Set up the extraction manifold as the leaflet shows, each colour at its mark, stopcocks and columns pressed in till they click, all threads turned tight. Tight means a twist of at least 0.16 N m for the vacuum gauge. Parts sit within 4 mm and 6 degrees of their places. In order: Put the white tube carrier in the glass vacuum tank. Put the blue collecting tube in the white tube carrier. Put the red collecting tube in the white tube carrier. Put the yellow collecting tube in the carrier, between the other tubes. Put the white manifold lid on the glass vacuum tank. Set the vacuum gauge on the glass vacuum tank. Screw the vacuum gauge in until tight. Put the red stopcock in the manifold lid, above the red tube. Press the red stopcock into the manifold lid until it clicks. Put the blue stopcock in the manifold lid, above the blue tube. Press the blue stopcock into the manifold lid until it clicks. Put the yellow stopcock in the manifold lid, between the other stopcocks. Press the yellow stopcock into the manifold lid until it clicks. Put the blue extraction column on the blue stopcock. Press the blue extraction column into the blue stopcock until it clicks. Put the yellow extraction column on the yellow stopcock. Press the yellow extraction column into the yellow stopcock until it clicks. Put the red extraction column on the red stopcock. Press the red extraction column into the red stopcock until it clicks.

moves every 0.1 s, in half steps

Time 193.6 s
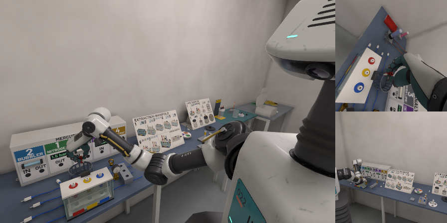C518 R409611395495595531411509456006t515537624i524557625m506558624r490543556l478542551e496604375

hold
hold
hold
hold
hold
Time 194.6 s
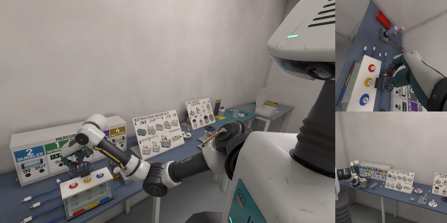C518 R407614386495595530403503475006t514538623i524557625m506559624r490543556l478542551e496608366

R493526459498534511500
R497534466497526509500
R499536480499516504500
R501534492500506502500
R502520498
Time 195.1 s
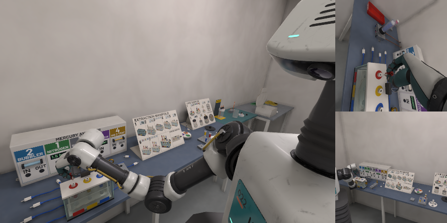C518 R406623381495595530400498491006t514538623i524557625m506559624r490543556l478542551e499614355

hold
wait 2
Rt502509497m500495498
hold
hold
R504506497497508505500
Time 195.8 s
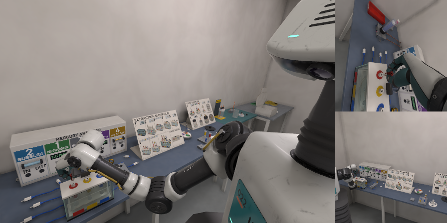C518 R406623381495595530400497491006t515537624i524557625m506559624r490543556l478542551e499615355

R504514497495514507500
R504520497495512505500
R504518497
R502512498
R502502498
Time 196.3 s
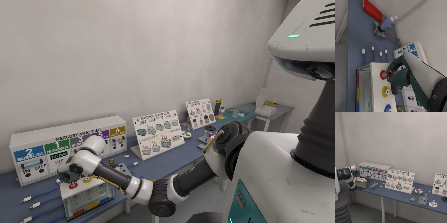C518 R406628380494596527400494498006t515537624i524557625m506559624r490543556l478542551e502617354

hold
R502496498500500502500
hold
hold
hold
